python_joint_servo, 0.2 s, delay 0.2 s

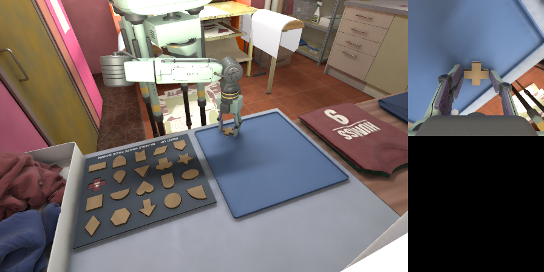R joints 65 106 -82 136 107 -84 130, 550 30 27, 0 0 -100, -86 -51 0, 59. Torso joints 596. Base. Camera 1099 -360 558, -68 34 -65, 49 87 -5
arm.servo_j([1.142, 1.857, -1.427, 2.372, 1.875, -1.462, 2.274])
arm.gripper.move(0.059)
torso.move(0.596)
base.move(0.000, 0.000, 0.000)

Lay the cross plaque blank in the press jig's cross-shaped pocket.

arm.servo_j([1.142, 1.856, -1.429, 2.373, 1.872, -1.461, 2.275])
arm.gripper.move(0.045)
